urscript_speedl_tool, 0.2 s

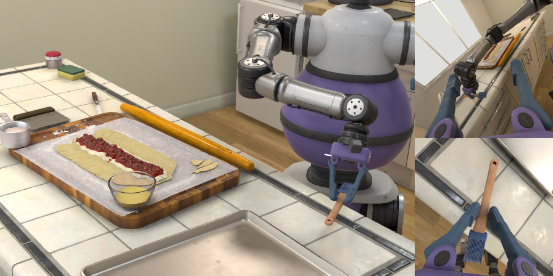R 330 730 1337, -21 86 -46, -91 0 42, 17. L 538 514 1524, -99 7 10, 12 29 95, 100. Camera 797, 1 40 92, 100 -2 0

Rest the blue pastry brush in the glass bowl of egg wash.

speedl(in_tool([0.079, 0.173, 0.014, 0.00, 0.00, 0.00]), a=5) # right
rq_move(255) # right
speedl(in_tool([0.000, 0.000, 0.000, 0.00, 0.00, 0.00]), a=5) # left
rq_move(0) # left
